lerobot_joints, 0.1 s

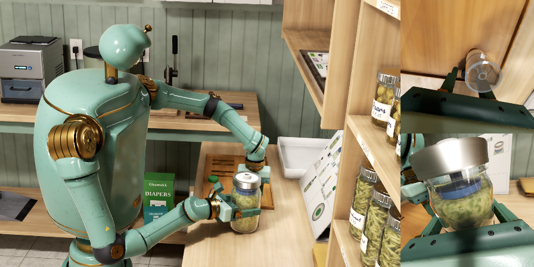R joints 23 5 -56 95 -26 -25 -127, 489 128 79, 75 65 -10, 66 -75 0, 98. L joints 72 51 -81 99 102 -97 -4, 481 268 27, 0 -1 -100, 99 13 0, 43. Torso joints 303. Base. Camera 710 -1368 901, -23 90 -36, 96 26 3
{"right_j1.pos": 23.1, "right_j2.pos": 5.1, "right_j3.pos": -55.7, "right_j4.pos": 95.1, "right_j5.pos": -25.9, "right_j6.pos": -24.9, "right_j7.pos": -127.0, "right_grip.pos": 89, "left_j1.pos": 71.9, "left_j2.pos": 50.6, "left_j3.pos": -80.7, "left_j4.pos": 99.3, "left_j5.pos": 101.6, "left_j6.pos": -97.4, "left_j7.pos": -4.2, "left_grip.pos": 39, "t1.pos": 303.0, "forward.pos": 0.0, "left.pos": 0.0, "turn_left.pos": 0.0}

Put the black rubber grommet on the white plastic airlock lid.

{"right_j1.pos": 23.3, "right_j2.pos": 5.2, "right_j3.pos": -55.8, "right_j4.pos": 95.2, "right_j5.pos": -25.6, "right_j6.pos": -25.2, "right_j7.pos": -127.0, "right_grip.pos": 80, "left_j1.pos": 72.0, "left_j2.pos": 50.6, "left_j3.pos": -80.7, "left_j4.pos": 99.2, "left_j5.pos": 101.7, "left_j6.pos": -97.5, "left_j7.pos": -4.2, "left_grip.pos": 15, "t1.pos": 303.1, "forward.pos": 0.2, "left.pos": -0.1, "turn_left.pos": 0.0}
